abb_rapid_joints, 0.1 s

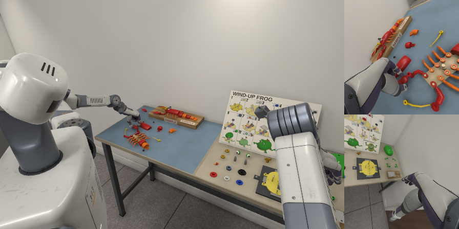R joints 94 31 -67 90 -118 94 -128, 633 -129 289, 0 0 -100, 100 0 0, 96, tips 15 -12 123, 21 106 124, 4 106 125, -13 107 122, -28 104 102. L joints 85 116 -105 85 115 -37 -34, 292 720 26, 0 0 -100, -98 -18 0, 11, tips 15 -29 124, 15 -65 125, 6 -45 63, -10 -42 56, -22 -42 51. Torso joints 601. Base. Camera 228 -386 685, 24 85 -48, 96 -29 -3
T_ROB_R: MoveAbsJ [93.6,31.4,-66.9,90.5,-118.0,93.9,-127.6], vmax, fine, tool0;
T_ROB_R: g_MoveTo 96.0;
T_ROB_R: Set_thumb [14.9,-12.0,123.1];
T_ROB_R: Set_index [21.1,105.6,124.2];
T_ROB_R: Set_middle [3.9,106.3,125.3];
T_ROB_R: Set_ring [-12.5,106.7,121.6];
T_ROB_R: Set_little [-28.1,104.4,102.2];
T_ROB_L: MoveAbsJ [85.0,115.7,-105.5,85.1,115.3,-37.0,-34.4], vmax, fine, tool0;
T_ROB_L: g_MoveTo 10.5;
T_ROB_L: Set_thumb [15.2,-29.1,124.4];
T_ROB_L: Set_index [15.0,-64.5,125.4];
T_ROB_L: Set_middle [6.1,-44.7,62.6];
T_ROB_L: Set_ring [-9.8,-42.2,56.2];
T_ROB_L: Set_little [-22.0,-41.9,50.8];
Set_torso [600.8];
Set_base [0.0,0.0,0.0];

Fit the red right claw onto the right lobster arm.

T_ROB_L: MoveAbsJ [85.1,115.5,-106.1,84.9,115.4,-36.5,-34.6], vmax, fine, tool0;
T_ROB_L: g_MoveTo 0.0;
T_ROB_L: Set_thumb [16.1,-39.3,121.8];
T_ROB_L: Set_index [16.3,-55.8,122.9];
T_ROB_L: Set_middle [6.0,-44.8,62.7];
T_ROB_L: Set_ring [-9.9,-42.3,56.1];
T_ROB_L: Set_little [-21.4,-41.1,51.2];
Set_base [-0.1,-0.1,0.0];
